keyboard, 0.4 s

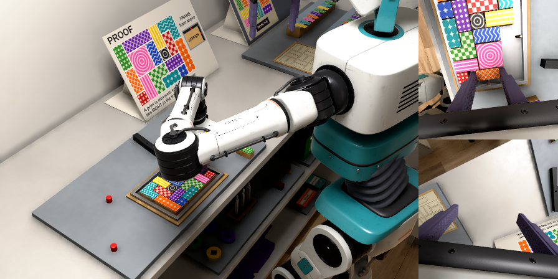R 196 729 1432, -1 100 1, -92 -1 -38, 128. L -44 943 1036, 0 100 0, -81 0 58, 48. Base. Camera 992, 0 63 77, 100 0 0

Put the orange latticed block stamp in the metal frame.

L> z15
